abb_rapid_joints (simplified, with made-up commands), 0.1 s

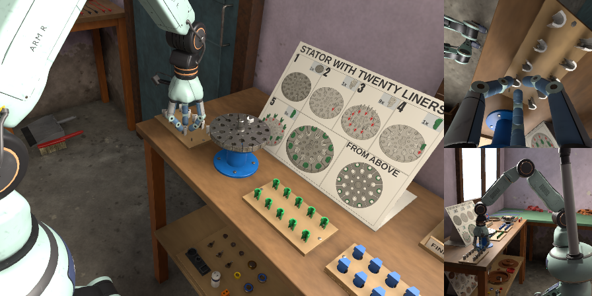R joints -21 25 104 -6 42 24, 433 176 44, 0 0 -100, 100 3 0, 19, tips 0 -18 147, 15 9 147, -15 9 147. Torso joints 200. Base. Camera 16 -510 568, 50 62 -60, 81 -59 7
MoveAbsJ [-21.3,25.2,103.7,-5.9,41.5,23.7], v10, fine, tool0;
g_MoveTo 19.0;
Set_thumb [0.0,-17.5,146.7];
Set_index [15.0,8.9,146.5];
Set_middle [-15.1,8.9,146.6];
Set_torso [200.2];
Set_base [0.0,0.0,0.0];

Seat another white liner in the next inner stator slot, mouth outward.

MoveAbsJ [-21.2,25.6,103.8,-5.9,40.9,24.1], v40, fine, tool0;
g_MoveTo 19.1;
Set_index [15.0,8.3,146.4];
Set_middle [-15.2,8.9,146.6];
Set_base [-0.1,0.2,0.0];
